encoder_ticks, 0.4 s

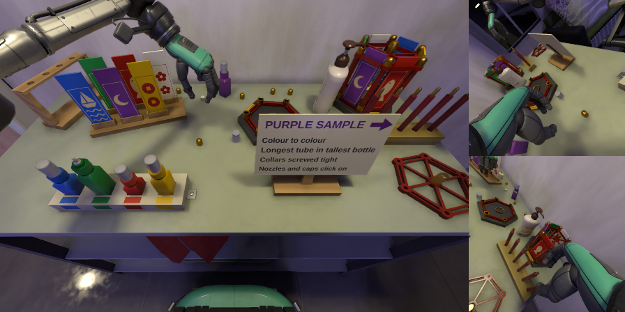R joints 79 65 -22 64 82 -98 -37, 539 -526 1049, -1 0 -100, 87 49 0, 38, tips 15 20 124, 23 73 125, 6 73 125, -10 40 66, -21 39 60. L joints 102 27 -86 57 123 -82 -74, 605 91 925, 0 0 -100, 21 98 1, 29, tips 15 -25 124, 24 -69 126, 6 -69 125, -10 -40 66, -22 -39 60. Torso joints 184. Base. Head 0 40. Camera 170 0 1221, 62 0 -79, 0 -100 0
2947,2790,1793,2775,2986,934,1623,38,15,20,124,23,73,125,6,73,125,-10,40,66,-21,39,60,3211,2352,1068,2692,3450,1110,1210,29,15,-25,124,24,-69,126,6,-69,125,-10,-40,66,-22,-39,60,184,0,0,2048,2048,2508

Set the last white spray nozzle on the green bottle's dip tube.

2943,2790,1793,2775,2987,936,1622,38,15,20,124,23,74,125,6,73,125,-10,39,66,-21,39,59,3204,2378,1048,2715,3416,1241,1365,29,15,-25,125,24,-68,126,6,-69,126,-10,-40,66,-21,-39,60,185,0,0,2048,2047,2508
